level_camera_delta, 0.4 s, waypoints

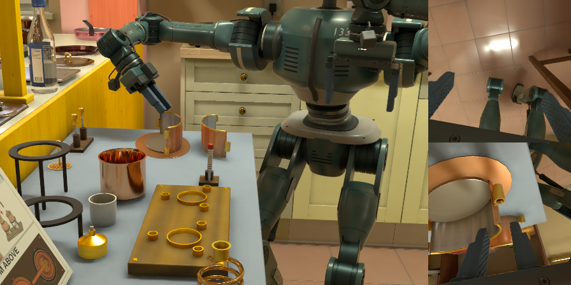R -122 347 1363, 65 73 -20, 29 0 96, 28. L 296 248 1060, 0 100 0, -90 0 43, 110. Base. Camera 427, 1 31 95, 100 -2 0

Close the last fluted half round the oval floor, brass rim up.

R510450480507524515515 L500500500 B500500500
